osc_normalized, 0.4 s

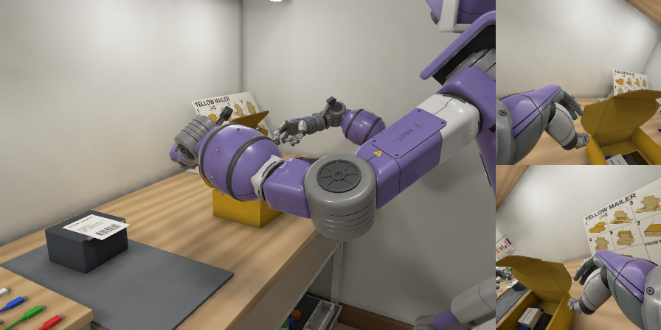R 596 -201 932, 0 88 -48, 100 4 7, 35, tips 15 22 124, 24 72 126, 7 72 125, -10 40 66. L 618 215 959, 5 -75 -65, -99 5 -14, 35, tips 15 -22 124, 24 -72 125, 6 -72 125, -10 -40 66. Base. Camera 84 930 1214, 48 -83 -28, -86 -50 0

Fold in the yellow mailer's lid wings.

[0.208, -0.015, 0.031, 0.114, 0.103, -0.118, 0.27, 0.000, 0.000, 0.000, 0.000, 0.000, 0.000, 0.000, 0.000, 0.000, 0.000, 0.000, 0.000, 0.201, 0.098, -0.124, -0.423, 0.233, -0.036, 0.27, 0.000, 0.000, 0.000, 0.000, 0.000, 0.000, 0.000, 0.000, 0.000, 0.000, 0.000, 0.000, 0.000, 0.000, 0.000]
